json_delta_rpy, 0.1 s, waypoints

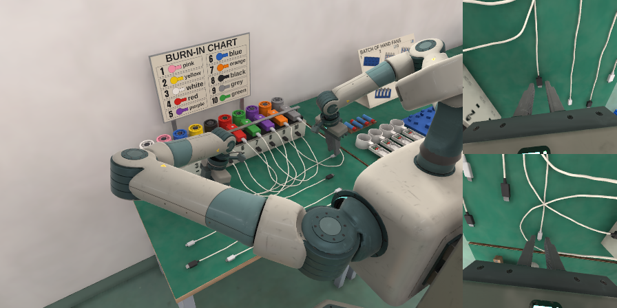R 553 -304 836, 0 -29 -96, 100 1 0, 25. L 557 280 837, 0 29 -96, -100 0 0, 29. Base. Camera -161 535 1657, 70 -35 -62, -49 -87 -5

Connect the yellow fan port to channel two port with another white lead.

{"right": {"position": {"x": -0.1, "y": 0.5, "z": -0.9}, "rotation": {"roll": -0.1, "pitch": -0.4, "yaw": 0.2}}, "left": {"position": {"x": 0.0, "y": -0.3, "z": -1.0}}, "base": {"forward": -0.6, "left": 0.0, "turn_left": 0.0}}
